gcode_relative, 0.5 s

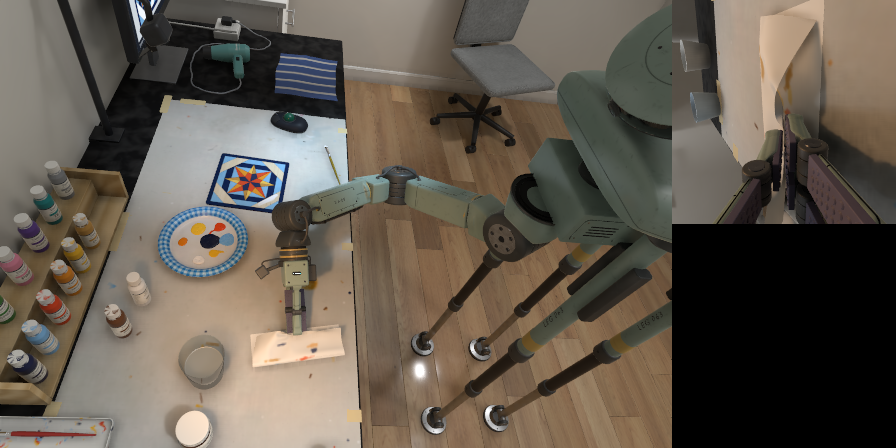R 681 145 27, -12 81 -57, 8 -57 -82, 2. Camera 727 545 907, -12 -62 -78, -99 2 14

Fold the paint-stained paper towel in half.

G91 G1 X0.0 Y0.1 Z0.0 A0.0 B0.0 C0.0 S21.8
